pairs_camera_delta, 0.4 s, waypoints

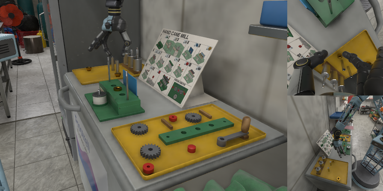R -137 -215 1161, -1 92 39, -96 -12 27, 45, tips 0 -35 176, 30 125 157, 0 33 178, -30 125 157. Base. Camera 1286, 0 -92 -39

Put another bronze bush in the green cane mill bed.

position x=-13 y=+21 z=+117 rotation rx=+0.5 ry=-19.5 rz=-8.9 grip=+1 thumb thumb_x=+0 thumb_y=+0 thumb_z=+0 index index_x=+0 index_y=+0 index_z=+0 middle middle_x=+0 middle_y=-1 middle_z=+0 ring ring_x=+0 ring_y=-1 ring_z=+0 | base forward=+0 left=+0 turn_left=+0.0
